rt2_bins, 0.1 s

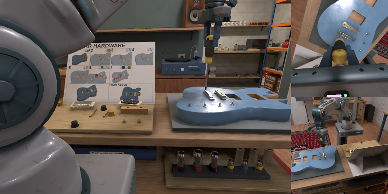R 610 -355 1117, 0 0 -100, -84 -54 0, 31. Camera -96 -152 1134, 95 7 -31, 7 -100 -2

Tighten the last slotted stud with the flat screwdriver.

0 127 128 128 128 128 87 205
